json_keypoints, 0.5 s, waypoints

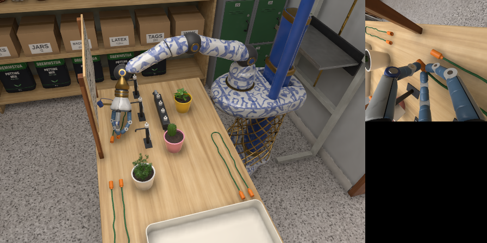R 741 216 50, 22 57 -79, -27 -74 -61, 11, tips 0 -21 147, 9 1 146, -10 0 146. Base. Camera 752 1067 953, -23 -66 -71, -96 28 5
{"arm": {"points": [715.1, 146.6, 144.3, 745.5, 227.1, 59.2, 737.0, 204.0, 40.0], "thumb": [0.0, -21.2, 147.0], "index": [9.4, 1.4, 146.0], "middle": [-10.2, 0.5, 145.9]}, "base": [0.0, 0.0, 0.000]}

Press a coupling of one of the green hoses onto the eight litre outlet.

{"arm": {"points": [701.5, 128.0, 186.4, 729.8, 205.3, 98.5, 728.0, 189.5, 86.4], "thumb": [0.0, -20.5, 146.7], "index": [0.0, 0.3, 141.8], "middle": [-1.0, -2.4, 141.5]}, "base": [0.2, -0.4, -0.001]}
